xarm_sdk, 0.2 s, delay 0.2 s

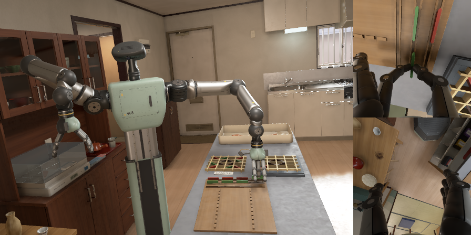R 445 -326 356, 0 0 -100, 0 100 0, 126, tips 0 -75 145, 23 74 147, 0 74 147, -23 74 147. L 404 537 55, 10 -5 -99, -91 40 -11, 0, tips 0 10 144, 23 -95 136, 0 -8 146, -23 -91 138. Base. Camera 1659 -128 687, -96 20 -20, 23 97 -11
right.set_servo_cartesian([445.0, -326.3, 356.5, 180.0, -0.1, -180.0])
right.set_gripper_position(850)
right.move_thumb(0.0, -75.3, 145.1)
right.move_index(23.0, 73.6, 146.7)
right.move_middle(0.0, 73.6, 146.7)
right.move_ring(-23.0, 73.6, 146.7)
left.set_servo_cartesian([403.8, 537.4, 55.4, -173.6, -0.4, -113.8])
left.set_gripper_position(0)
left.move_thumb(0.0, 9.7, 144.1)
left.move_index(23.0, -94.7, 135.8)
left.move_middle(0.0, -7.5, 146.2)
left.move_ring(-23.0, -91.3, 138.5)
base.move(0.0, 0.0, 0.0)

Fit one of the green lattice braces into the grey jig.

right.set_servo_cartesian([444.6, -326.4, 356.6, 179.9, 0.0, -180.0])
left.set_servo_cartesian([367.6, 623.4, 75.5, -173.6, -0.4, -95.9])
left.move_thumb(0.0, -9.3, 133.9)
left.move_index(23.0, -83.8, 142.2)
left.move_middle(0.0, 21.7, 127.9)
left.move_ring(-23.0, -90.2, 139.8)
